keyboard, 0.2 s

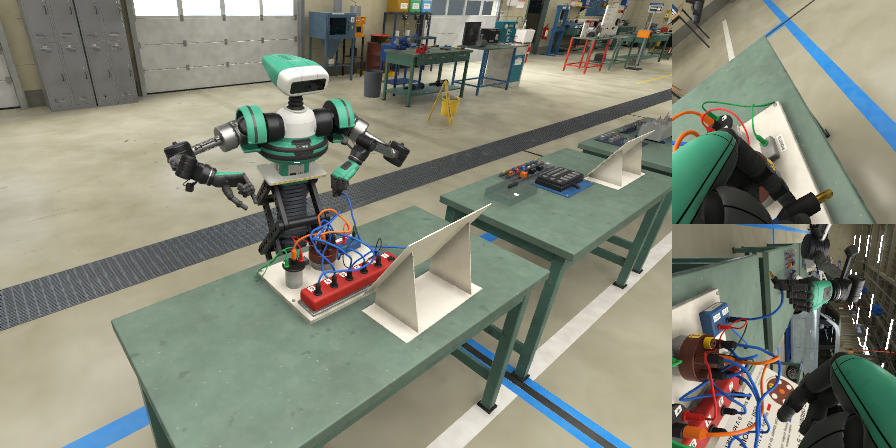R -258 616 1237, 66 63 -41, 61 -12 79, 15, tips 15 26 124, 15 69 125, 6 43 74, -10 40 66, -21 39 59. L 35 698 1522, -5 100 5, 76 1 65, 2, tips 21 -34 124, 16 -57 126, 7 -46 63, -10 -43 56, -22 -42 51. Base. Camera 917, 2 48 88, 100 -4 0

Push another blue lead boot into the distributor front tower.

L> a15 s24 k8 l7 x2
